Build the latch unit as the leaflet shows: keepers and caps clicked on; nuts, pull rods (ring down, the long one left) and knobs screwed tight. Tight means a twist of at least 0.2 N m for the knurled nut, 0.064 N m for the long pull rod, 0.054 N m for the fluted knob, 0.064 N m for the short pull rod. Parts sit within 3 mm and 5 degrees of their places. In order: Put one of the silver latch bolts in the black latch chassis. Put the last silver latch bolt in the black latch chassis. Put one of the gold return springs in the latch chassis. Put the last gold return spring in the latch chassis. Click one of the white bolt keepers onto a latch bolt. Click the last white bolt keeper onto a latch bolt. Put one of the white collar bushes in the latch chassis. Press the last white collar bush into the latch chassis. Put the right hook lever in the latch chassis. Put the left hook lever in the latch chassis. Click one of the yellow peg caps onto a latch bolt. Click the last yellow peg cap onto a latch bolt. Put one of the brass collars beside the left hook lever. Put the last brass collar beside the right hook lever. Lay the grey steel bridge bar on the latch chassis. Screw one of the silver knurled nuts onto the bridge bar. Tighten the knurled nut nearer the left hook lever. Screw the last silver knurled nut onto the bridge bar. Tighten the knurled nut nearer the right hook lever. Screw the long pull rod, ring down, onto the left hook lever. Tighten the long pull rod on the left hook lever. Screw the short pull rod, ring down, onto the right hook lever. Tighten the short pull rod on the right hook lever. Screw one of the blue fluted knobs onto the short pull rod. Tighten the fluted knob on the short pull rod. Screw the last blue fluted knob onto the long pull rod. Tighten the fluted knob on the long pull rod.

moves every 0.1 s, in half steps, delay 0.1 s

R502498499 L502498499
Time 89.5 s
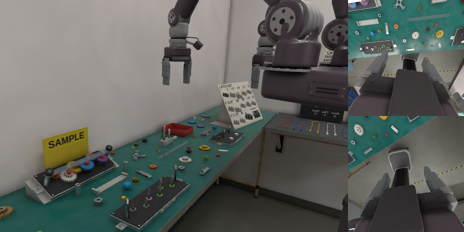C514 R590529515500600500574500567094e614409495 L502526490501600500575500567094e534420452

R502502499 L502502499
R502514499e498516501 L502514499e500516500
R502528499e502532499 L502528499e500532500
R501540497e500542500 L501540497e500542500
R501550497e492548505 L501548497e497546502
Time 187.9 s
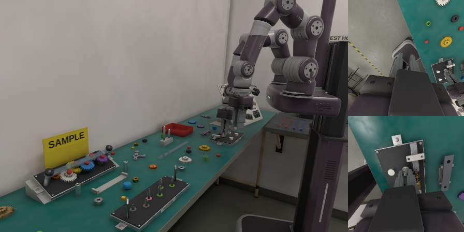C514 R570601576493599490414499552012e596479589 L566569497500600500462500593020e596449506

R503508501
R503512501
R503498501
hold
hold
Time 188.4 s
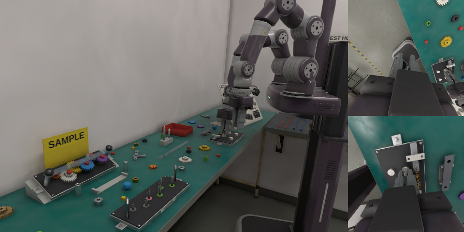C514 R570601576493599490414499552012e597479589 L566569497500600500462500593020e596449506

hold
hold
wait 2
R501498497
hold
hold
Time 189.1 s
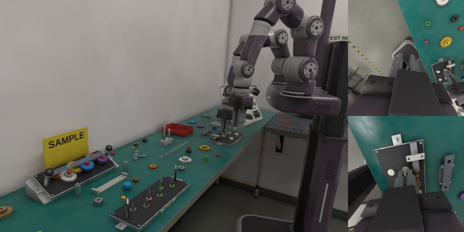C514 R570601576493599490414499552012e596479589 L566569497500600500462500593020e596449506

R503498498
R503498501
hold
R501498502
R500498500
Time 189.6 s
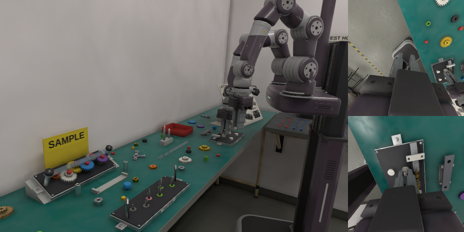C514 R570601576493599489414499552012e597479590 L566569497500600500462500593020e596449506

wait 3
R502498499
hold
hold
R502500499
R502504499
R502508499
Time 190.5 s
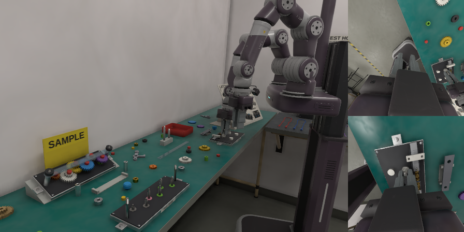C514 R570601576493599489414499552012e596479589 L567569497500600500462500593020e596449506

R502498499
hold
hold
hold
hold
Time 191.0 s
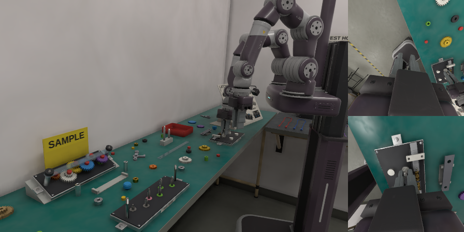C514 R570601576493599489414499552012e597479589 L566569497500600500462500593020e596449506

hold
R501500497
R498500494500498500500
hold
R501500494
R502500496
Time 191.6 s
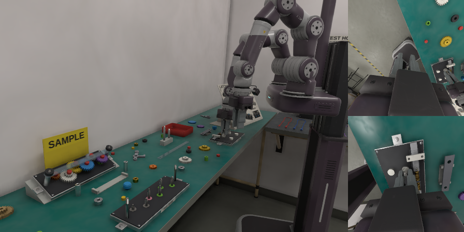C514 R570601576493599489414500551012e596479589 L567569498500600500462500593020e596449506

hold
R503500498
hold
R503500501
R501500502
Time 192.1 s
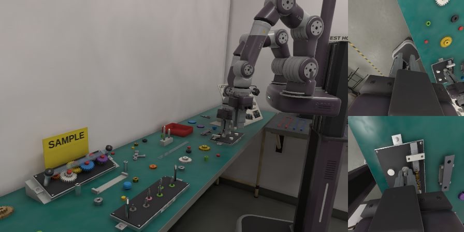C514 R570601576493599489414500551012e597479590 L567569497500600500462500593020e596449506

R500500500
R497500499
hold
R496500498
R498500497
R501500497
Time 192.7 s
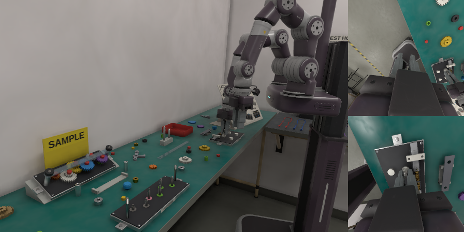C514 R570601576493599489414500551012e596479590 L567569497500600500462500593020e596449506

hold
hold
hold
R501502497
R501506497
R501510497
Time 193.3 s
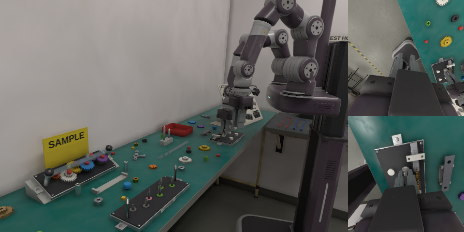C514 R570601576493599489414500551012e597479590 L567569497500600500462500593020e596449506

R502498499
hold
R501498497
hold
hold
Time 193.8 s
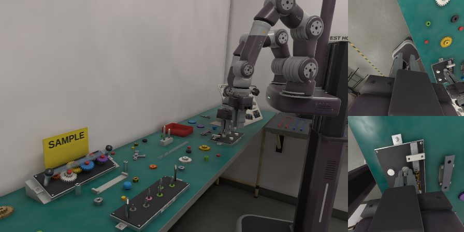C514 R570601576493599489414500551012e597479590 L566569497500600500462500593020e596449506

hold
R498498494
R497500492501502502500
hold
R499500491
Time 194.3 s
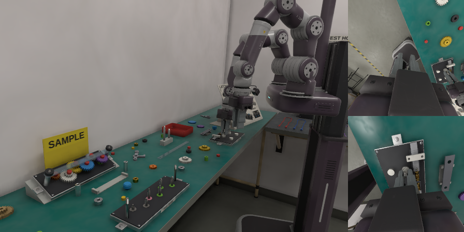C514 R570601576493599489414499552012e596479589 L567569498500600500462500593020e596449506

R502500492
R503500493
hold
R504500495
R503500498
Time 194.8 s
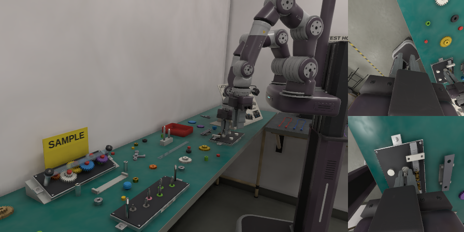C514 R570601576492599489415499552012e597479589 L566569498500600500462500593020e596449506

R502500499
hold
R500500500
R498500501
R497500499
